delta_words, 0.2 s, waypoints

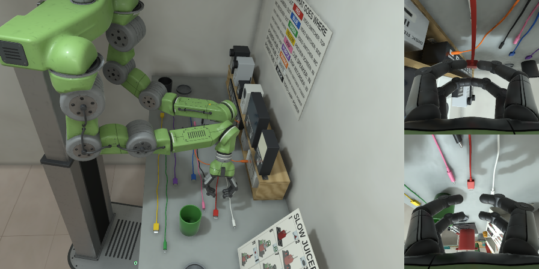R 150 978 722, -2 91 -42, 100 -1 -5, 26, tips 18 -21 131, 18 21 131, -18 21 131, -18 -21 131. L 189 945 1148, 12 71 70, -99 0 17, 15, tips 18 16 130, 18 -15 130, -18 -6 130, -18 5 129. Base. Camera 1070, 6 68 73, 100 -9 0

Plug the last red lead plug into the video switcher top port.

R down 4 near 3 tipnear 3 tipleft 1 close 1t500500500i500500500m500500500r500500500 L right 0 tipaway 0 close 15t500494497i498508496m500507496r500493497 B500500500
